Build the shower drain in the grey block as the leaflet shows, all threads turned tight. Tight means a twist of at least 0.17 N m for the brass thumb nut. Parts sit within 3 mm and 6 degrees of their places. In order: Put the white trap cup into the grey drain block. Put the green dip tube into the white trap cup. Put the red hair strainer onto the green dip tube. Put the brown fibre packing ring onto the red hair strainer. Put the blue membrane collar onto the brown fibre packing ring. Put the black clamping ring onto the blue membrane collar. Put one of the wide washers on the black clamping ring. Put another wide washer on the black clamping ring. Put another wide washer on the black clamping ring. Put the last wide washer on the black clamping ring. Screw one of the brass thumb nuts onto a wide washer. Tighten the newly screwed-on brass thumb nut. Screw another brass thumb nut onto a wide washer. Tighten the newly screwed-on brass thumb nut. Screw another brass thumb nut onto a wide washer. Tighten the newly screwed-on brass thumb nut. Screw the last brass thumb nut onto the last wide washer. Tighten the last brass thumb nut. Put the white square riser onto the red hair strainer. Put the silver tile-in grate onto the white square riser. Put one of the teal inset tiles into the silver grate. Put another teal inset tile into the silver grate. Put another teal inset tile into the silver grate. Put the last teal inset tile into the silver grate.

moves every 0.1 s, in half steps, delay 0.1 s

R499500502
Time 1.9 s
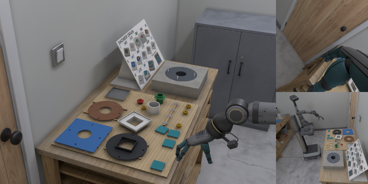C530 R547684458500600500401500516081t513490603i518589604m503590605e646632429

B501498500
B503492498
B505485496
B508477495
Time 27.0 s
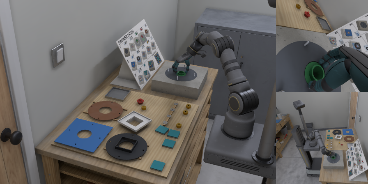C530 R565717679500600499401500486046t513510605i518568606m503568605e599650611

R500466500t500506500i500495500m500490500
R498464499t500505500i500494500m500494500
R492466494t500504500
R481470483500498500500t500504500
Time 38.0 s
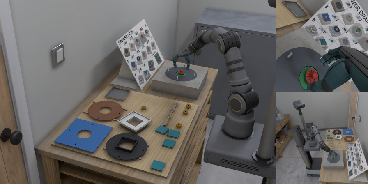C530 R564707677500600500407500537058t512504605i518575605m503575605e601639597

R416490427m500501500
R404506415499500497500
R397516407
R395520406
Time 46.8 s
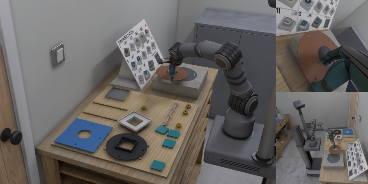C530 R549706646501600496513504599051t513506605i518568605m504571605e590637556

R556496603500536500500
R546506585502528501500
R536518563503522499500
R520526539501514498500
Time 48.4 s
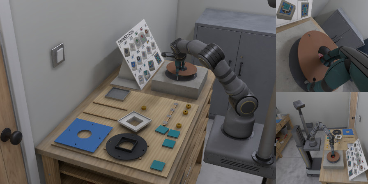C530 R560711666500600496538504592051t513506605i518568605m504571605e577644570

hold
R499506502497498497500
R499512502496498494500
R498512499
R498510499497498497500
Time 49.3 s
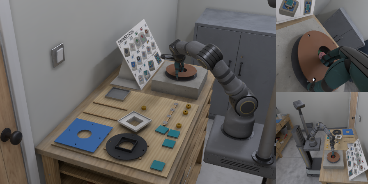C530 R560713666503600494537505593051t513506605i518568605m504571605e576645572

R500504500
R500502500
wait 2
R500504500
R500510500
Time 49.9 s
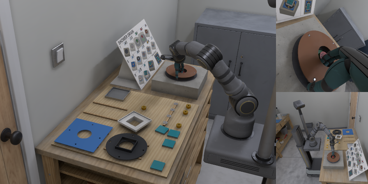C530 R560714666503600494537505593051t513506605i518568605m504571605e576645572

R500512500
R499512502
hold
hold
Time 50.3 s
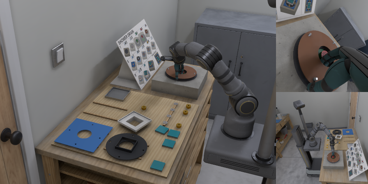C530 R560716666503600494537505593051t513506605i518568605m504571605e575646572

hold
R500500500t500505500i500497500
R501500498t500502500i500499500m500499500
R499500497t500499500i500501500m500501500
Rt500499500i500501500m500502500
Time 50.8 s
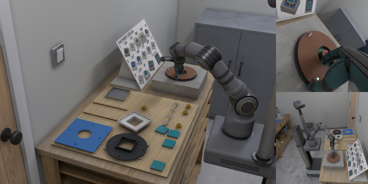C530 R560716666503600494537505593052t513506605i518569606m504571605e575646572

Rt500498500i500502500m500502500
Rt500497500i500502500m500503500
Rt500498500i500502500
Rt500499500
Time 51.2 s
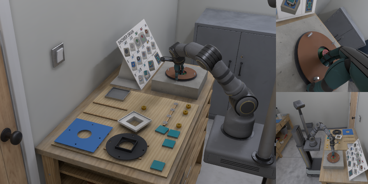C530 R560716665503600494537505593056t513504605i518571606m503573605e575646572

Rt500501500i500501500
hold
hold
R499490497t500495500i500508500m500506500
R499480497t500493500i500509500m500507500
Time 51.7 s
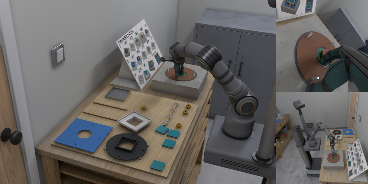C530 R560716665503600494537505593058t513504605i518573606m503575605e575646571

R499468497t500494500
R498464499
R492462492500498500500
R484466482500496500500
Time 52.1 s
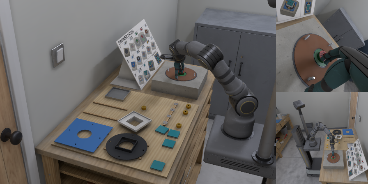C530 R559712665503600494537505593072t513497605i518581606m503581605e577645571

R462476457500490500500
R441488435500482500500
R424500414500474500500
R415508404499468502500
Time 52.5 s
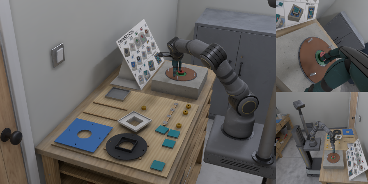C530 R554707659503600494532504595072t513497605i518581606m503582605e579643566

R411512398499466502500
R409514397499462502500
R408514397501460503500
R409514397499458502500
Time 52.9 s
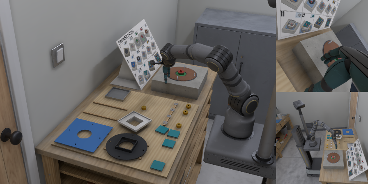C530 R541709644503600495515504599072t513497605i518581606m503582605e583641557

R408514397499456502500
R409514397499454502500
R409514397499454502500
R412514401499454502500
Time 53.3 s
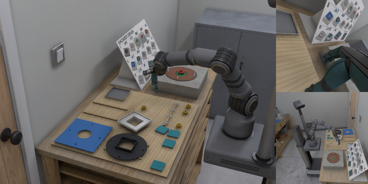C530 R523712623504600496486504599072t513497605i518581606m503582605e585641551

R412514401499454502500
R412514401499454502500
R412514401499454502500
R412514403499454502500
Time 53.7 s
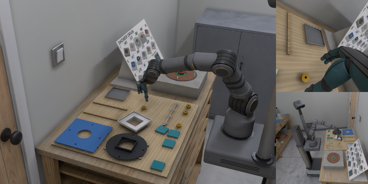C530 R508714605504600498460504591072t513497605i518581606m503582605e585642548

R412514401499454502500
R410514400498454504500
R410514400498454504500
R409514399499456502500
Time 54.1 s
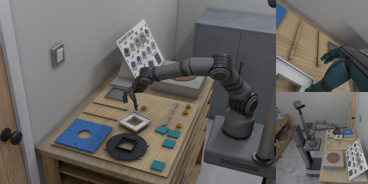C530 R493717588504600499436503577072t513497605i518581606m503582605e581645546

R409512397499458502500
R409514397497460501500
R410514400497462503500
R410516400497464503500
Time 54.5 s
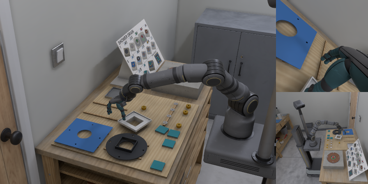C530 R477719569504600499419503558072t513497605i518581606m503582605e574652546

R416518407498470504500
R425520417499474502500
R447524442
R468524464497490501500
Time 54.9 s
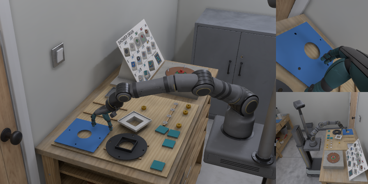C530 R463722552503600499409503541072t513497605i518581606m503582605e564664546

R485518485
hold
hold
hold
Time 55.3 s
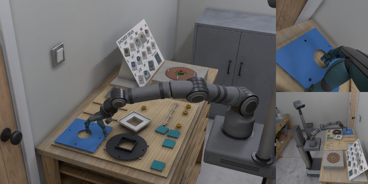C530 R458726547503600499407503537072t513497605i518581606m503582605e561671547

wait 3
R503498503
hold
hold
R501498503
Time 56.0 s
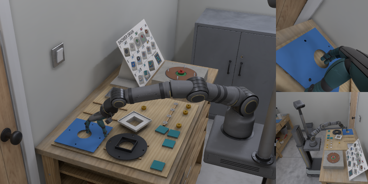C530 R459726548503600498407503537072t513497605i518581606m503582605e561670547

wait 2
R501510503
R503522503
R504530502
R504530502
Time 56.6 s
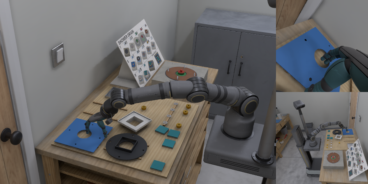C530 R459727548503600498407503537072t513497605i518581606m503582605e561670547

R502522501
R501512503
hold
hold
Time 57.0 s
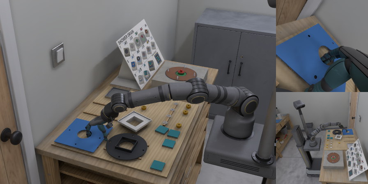C530 R459731548503600498407503537072t513497605i518581606m503582605e561671546

Rt500502500i500498500m500498500
Rt500505500i500496500m500495500
hold
Rt500504500i500496500m500495500
Rt500504500i500496500m500495500
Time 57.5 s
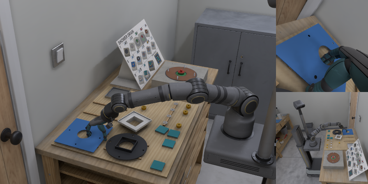C530 R459732548502600499407503537064t513501605i518577606m504577605e561671546

Rt500504500i500496500m500495500
Rt500499500i500496500m500501500
Rt500503500i500499500m500499500
Rt500508500i500497500m500498499
Rt500510500m500498500
